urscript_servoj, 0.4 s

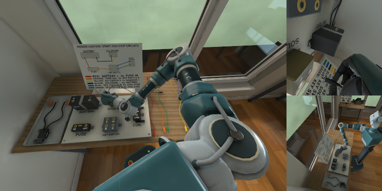R joints 80 35 -124 123 -23 -68 38, 517 -8 133, 90 -22 -38, 24 97 1, 0, tips 18 35 106, 18 56 108, 7 44 66, -10 42 60, -21 40 54. Torso joints 758. Base. Head -29 57. Camera 115 -36 645, 47 -26 -84, -48 -88 0
servoj([1.3996, 0.6025, -2.1727, 2.1381, -0.4025, -1.1810, 0.6577])
rq_move(255)
set_thumb([0.018, 0.035, 0.106])
set_index([0.018, 0.056, 0.108])
set_middle([0.007, 0.044, 0.066])
set_ring([-0.010, 0.042, 0.060])
set_little([-0.021, 0.040, 0.054])
set_torso([0.758])
set_base([0.000, 0.000, 0.0000])
set_head([-0.4993, 1.0011])

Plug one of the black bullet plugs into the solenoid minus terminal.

servoj([1.3331, 0.5616, -2.1728, 2.0529, -0.4752, -1.1883, 0.6751])
set_thumb([0.018, 0.040, 0.105])
set_index([0.019, 0.051, 0.105])
set_middle([0.007, 0.045, 0.065])
set_ring([-0.010, 0.042, 0.058])
set_little([-0.021, 0.041, 0.052])
set_base([0.000, 0.000, -0.0001])
set_head([-0.4975, 1.0004])
